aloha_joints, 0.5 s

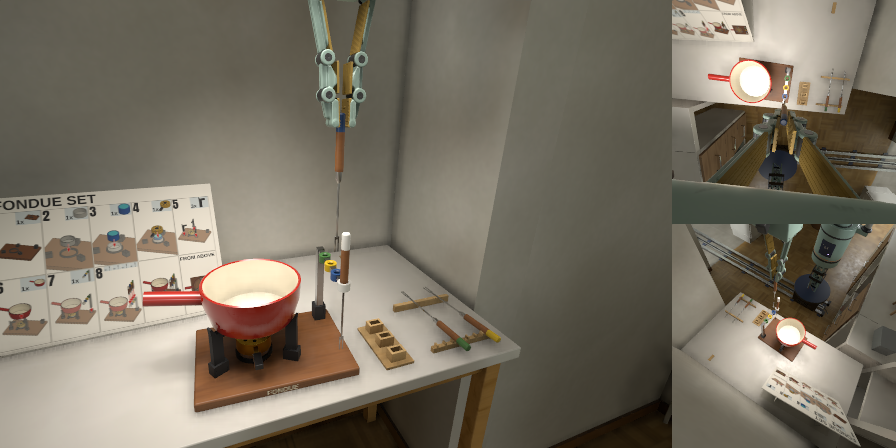R joints 0 49 55 0 79 3, 996 -1 1172, -6 0 -100, -5 -100 0, 12. Torso joints 160. Camera 462 223 1200, 87 -36 -34, -37 -93 3
[0.001, 0.855, 0.962, 0.002, 1.387, 0.047, 0.07, 0.160]

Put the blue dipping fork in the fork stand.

[0.003, 0.881, 0.970, 0.004, 1.372, 0.049, 0.00, 0.161]
